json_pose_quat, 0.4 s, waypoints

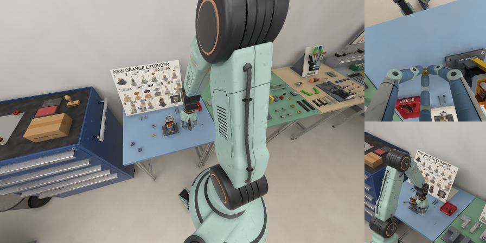R 320 -120 57, 1 0 -100, 92 39 1, 11, tips 0 -13 146, 11 6 146, -12 7 146. Base. Camera 28 164 678, 45 -36 -82, -63 -77 0
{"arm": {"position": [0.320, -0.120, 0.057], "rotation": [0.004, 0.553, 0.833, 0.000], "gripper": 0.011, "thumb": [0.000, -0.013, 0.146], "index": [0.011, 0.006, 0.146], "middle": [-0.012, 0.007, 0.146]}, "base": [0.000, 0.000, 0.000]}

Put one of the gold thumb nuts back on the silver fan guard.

{"arm": {"position": [0.334, -0.107, 0.101], "rotation": [0.004, 0.303, 0.953, -0.003], "gripper": 0.000, "thumb": [0.000, -0.008, 0.143], "index": [0.004, 0.002, 0.142], "middle": [-0.004, 0.003, 0.142]}}
